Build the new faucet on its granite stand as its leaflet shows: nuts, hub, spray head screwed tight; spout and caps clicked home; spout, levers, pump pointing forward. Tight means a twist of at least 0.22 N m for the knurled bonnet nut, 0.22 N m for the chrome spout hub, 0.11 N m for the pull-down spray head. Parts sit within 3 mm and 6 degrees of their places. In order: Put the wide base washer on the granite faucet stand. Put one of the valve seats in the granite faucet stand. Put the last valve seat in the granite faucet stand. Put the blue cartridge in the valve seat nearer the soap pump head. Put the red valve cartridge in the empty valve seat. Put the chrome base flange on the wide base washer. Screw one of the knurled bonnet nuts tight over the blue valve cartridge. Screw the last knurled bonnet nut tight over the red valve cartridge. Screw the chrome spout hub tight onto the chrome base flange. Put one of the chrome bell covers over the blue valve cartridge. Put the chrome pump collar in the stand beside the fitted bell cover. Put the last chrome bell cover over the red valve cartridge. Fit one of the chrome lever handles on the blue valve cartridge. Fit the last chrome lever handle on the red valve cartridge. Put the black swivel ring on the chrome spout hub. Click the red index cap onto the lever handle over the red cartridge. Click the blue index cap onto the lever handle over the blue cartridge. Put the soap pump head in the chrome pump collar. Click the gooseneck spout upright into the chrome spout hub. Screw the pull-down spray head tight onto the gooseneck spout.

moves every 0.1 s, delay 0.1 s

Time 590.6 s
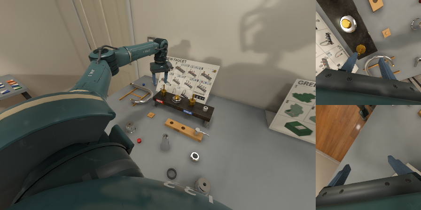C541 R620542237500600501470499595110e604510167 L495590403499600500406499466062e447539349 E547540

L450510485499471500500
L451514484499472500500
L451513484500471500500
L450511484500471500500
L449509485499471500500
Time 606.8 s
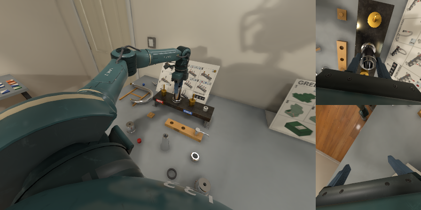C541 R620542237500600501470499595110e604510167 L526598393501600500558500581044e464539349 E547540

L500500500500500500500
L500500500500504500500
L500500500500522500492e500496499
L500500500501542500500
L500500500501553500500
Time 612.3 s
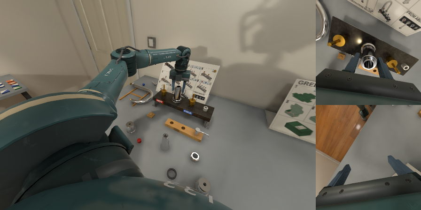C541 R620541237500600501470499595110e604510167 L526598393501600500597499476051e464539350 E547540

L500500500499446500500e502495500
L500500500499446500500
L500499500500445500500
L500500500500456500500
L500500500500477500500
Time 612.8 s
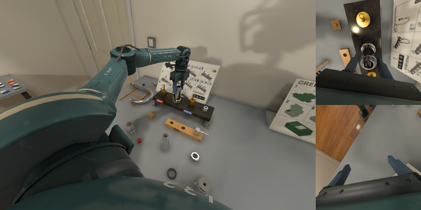C541 R620541237500600501470499595110e604510167 L525598393501600500574499568051e464538349 E547540

hold
hold
L500500500500500500492
hold
L500500500500500500492
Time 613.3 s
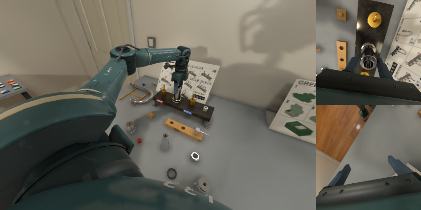C541 R620541237500600501470499595110e604510167 L526598393501600500558499581047e464538349 E547540

L500500500500501500492
L500500500
L500500500500500500500
L500500500500512500492
L500500500500533500500
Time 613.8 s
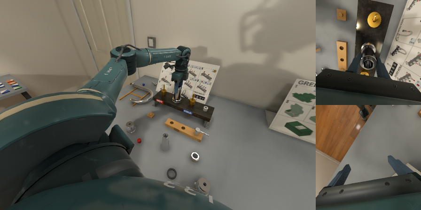C541 R620541237500600501470499595110e604510167 L526598393501600500559500581042e464538349 E547540

L500500500500548500500
L500500500500554500500
L500500500501555500500
L500500500501555500500
L500500500501554500500
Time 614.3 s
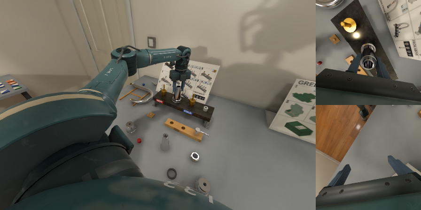C541 R620541237500600501470499595110e604510167 L526598393500600500599500514042e465539349 E547540

L500500500500555500500
L500500500500555499500
L499500500500555499500e498499500
L499500500500555499500
L499500500500555499500
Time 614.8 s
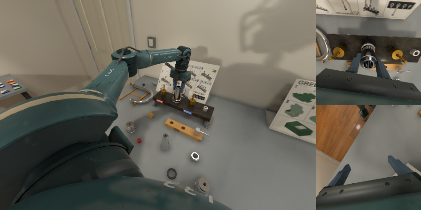C541 R620541237500600501470499595110e604510167 L526598393500600500566500425041e465539349 E547540

L499499500500554499500
L499499500500555499500
L499499500500554499500
L499499500500555499500
L499499500500555500500
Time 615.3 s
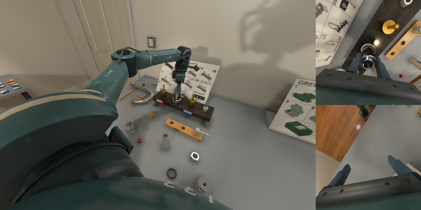C541 R620541237500600501470499595110e604510167 L526598393500600500473500404041e464540350 E547540

L499499501500555500500e499498499
L499499501501555500500
L499499501501554500500
L499499501501554500500
L499499501501555499500
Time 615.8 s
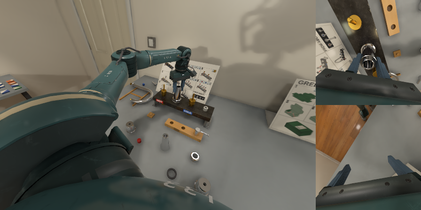C541 R620541237500600501470499595110e604510167 L526598393500600500405500470041e464540350 E547540

L500499501501554499500
L500499501501555499500
L500499501500543499500
L500499501500522499500
hold
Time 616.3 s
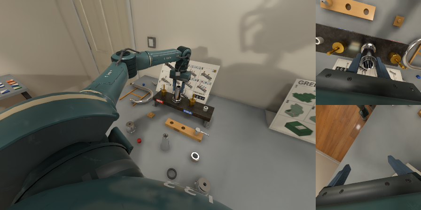C541 R620541237500600501470499595110e604510167 L526598393500600500419500559041e464541350 E547540

hold
L500499501500500499510
hold
hold
hold
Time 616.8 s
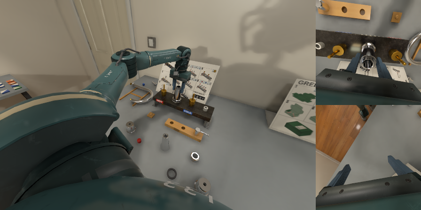C541 R620541237500600501470499595110e604510167 L525597393500600500422500563051e464541350 E547540

L500500499500496500500
L500500499500478500500e500495500
L500500500500457500500
L500500500500447500500
L500500500499445500500
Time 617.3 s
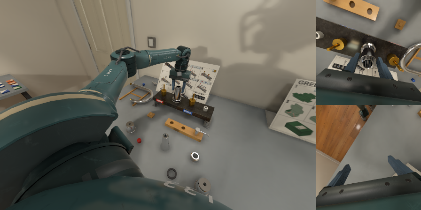C541 R620541237500600501470499595110e604510167 L526597393500600500407500537051e464540350 E547540

L500500500499444500500
L500500500500445500500
L500500500500445500500
L500500500500445500500
L500500500499445500500
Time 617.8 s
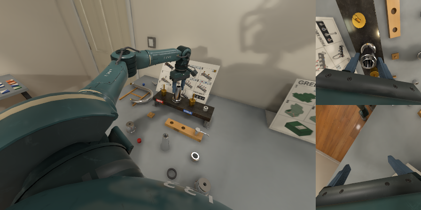C541 R620541237500600501470499595110e604510167 L525597393500600500419500442051e464540350 E547540

L500500500500445500500
L500500500500445500500
L500500500500445500500e501495500
L500500500499446500500
L500500500500445500500
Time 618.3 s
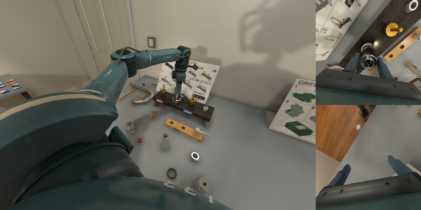C541 R620541237500600501470499595110e604510167 L525597393500600500505500400051e464539350 E547540

L500500500500445500500
L500500500500444500500
L500499500500445500500
L500500500500446500500
L500500500499445500500
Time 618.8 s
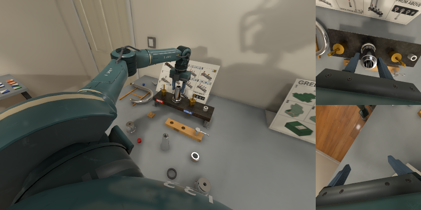C541 R620541237500600501470499595110e604510167 L526597393500600500586500450051e464539349 E547540

L500500500499444500500
L501500500500445500500
L500500500500444500500e500495500
L500500500500445500500
L500500500500445500500
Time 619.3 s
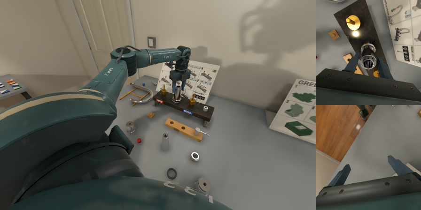C541 R620541237500600501470499595110e604510167 L526598393501600500589499546051e464538349 E547540

L500500500499446500500
L500500500499448500500
L500500500500468500500
L500500499500487500500
L500500500
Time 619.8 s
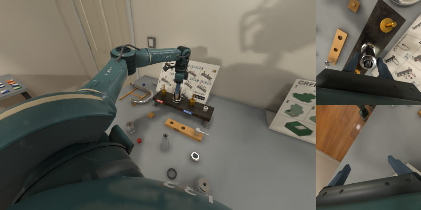C541 R620541237500600501470499595110e604510167 L526598393501600500522500597051e464538349 E547540

L500500500500500500492
hold
hold
L500500500500500500492
hold
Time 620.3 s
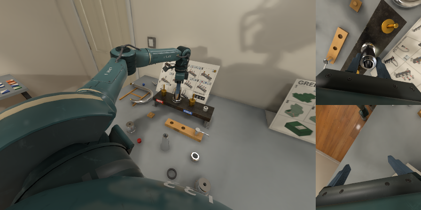C541 R620541237500600501470499595110e604510167 L526598393501600500520500598043e464538349 E547540

hold
L500500500500504500500
L500500500500522500492
L500500500500542500500
L500500500500552500500
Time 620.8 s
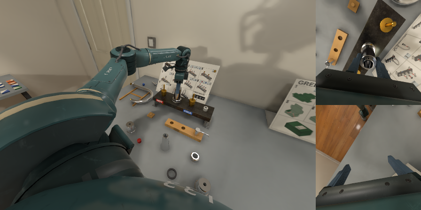C541 R620541237500600501470499595110e604510167 L526598393501600500533500595041e464538349 E547540

L500500500500555500500
L500500500500555500500
L500500500501556500500
L500500500501555500500e500498500
L500499500501555500500
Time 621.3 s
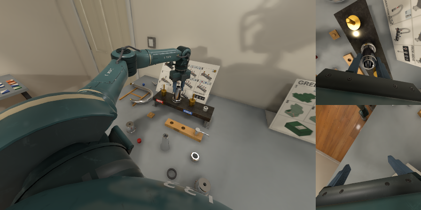C541 R620541237500600501470499595110e604510167 L526598393500600499596500527041e464539349 E547540

L500499500500555500500
L500499500500555499500
L499499500500556499500
L499499500500555499500
L499499500500555499500
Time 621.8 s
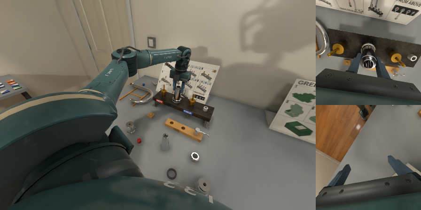C541 R620542237500600501470499595110e604510167 L526598393500600500575500434041e465539349 E547540

L499499500500555499500
L499499500500555499500
L499499500500554499500
L499499500500555499500e498499500
L499499500500555500500
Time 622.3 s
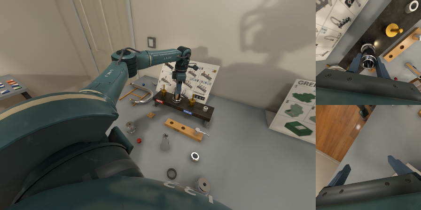C541 R620542237500600501470499595110e604510167 L526598393500600500486500401041e464540350 E547540

L499499501500555500500
L499499501501555500500
L499499501501554500500
L499499501501555500500
L499499501501555500500
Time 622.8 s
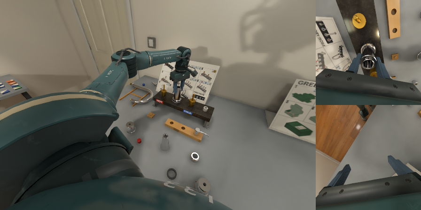C541 R620542237500600501470499595110e604510167 L526598393500600500409500458041e464541350 E547540

L500499501501552499500
L500499499500535500500
L499499499500514499500
hold
hold
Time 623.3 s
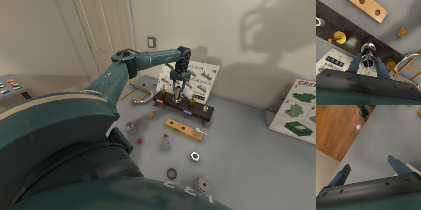C541 R620542237500600501470499595110e604510166 L526598393500600500403500525042e464541350 E547540

L499499500500501500517
Le501495500
hold
L501500499
L501498499
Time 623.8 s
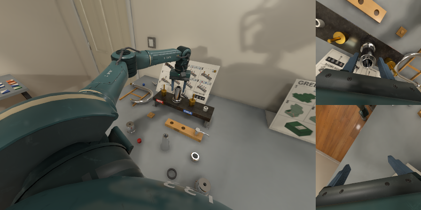C541 R620542237500600501470499595110e604510167 L525598393500600500403500526059e464540350 E547540

L500487500
L499475499500498500500
L493470496500492500500
L485473491500484500510
L472485484500476500500
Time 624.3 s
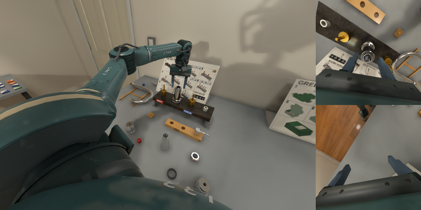C541 R620542237500600501470499595110e604510167 L525589392500600500402500521059e463537349 E547540

L462500477500471500500
L457511474500468500500
L457516474499467500500
L458518474499468500500
L458520475499468500500
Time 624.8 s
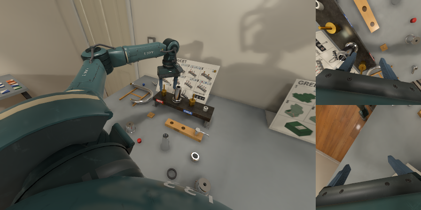C541 R620541237500600501470499595110e604510167 L506589381500600501404501470069e439538347 E547540

L458521475499467500500
L458520475499467501500
L459520474499468501500
L460520475500468500500
L459520475500468500500
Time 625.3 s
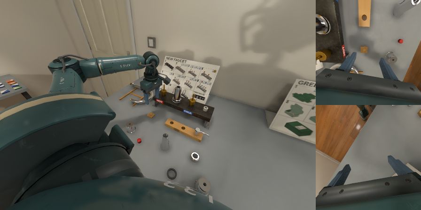C541 R620542237500600501470499595110e604510167 L485599367500600500437500423069e416544336 E547540

L459521475499468500500
L460523476499468500500e468508465
L462524477500468500500e470509464
L465526478500470500500e475507466
L470526481499473500500e482503472
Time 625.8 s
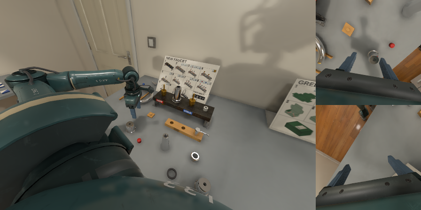C541 R620541237500600501470499595110e604510167 L464610354500600500490500400069e398547319 E547540

L480523488499480500500
L490518494500487500500
L497512498500494500500
L499507499
L500503500
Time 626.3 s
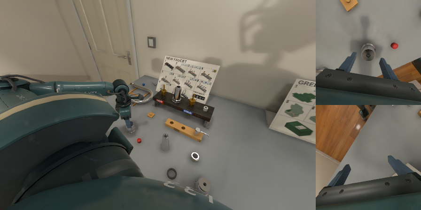C541 R620541237500600501470499595110e604510167 L455621348500600500522500402069e393548310 E547540

L500501501500500500500
hold
hold
hold
L500508500
